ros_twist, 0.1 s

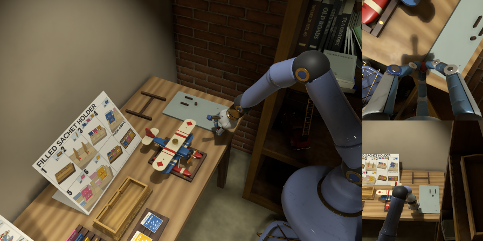R 601 -38 74, 42 -2 -91, 31 -94 16, 11, tips 0 -12 146, 13 8 146, -11 6 146. Base. Camera 121 685 1075, 48 -48 -74, -74 -67 -5

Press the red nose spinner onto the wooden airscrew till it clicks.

twist: {linear: {x: -0.092, y: 0.181, z: 0.023}, angular: {x: 0.04, y: -0.82, z: 0.31}}
gripper: {position: 0.001}
thumb: {thumb_x: 0.000, thumb_y: 0.000, thumb_z: 0.000}
index: {index_x: 0.000, index_y: 0.000, index_z: 0.000}
middle: {middle_x: 0.000, middle_y: 0.000, middle_z: 0.000}
cmd_vel: {linear: {x: 0.000, y: 0.000}, angular: {z: 0.00}}
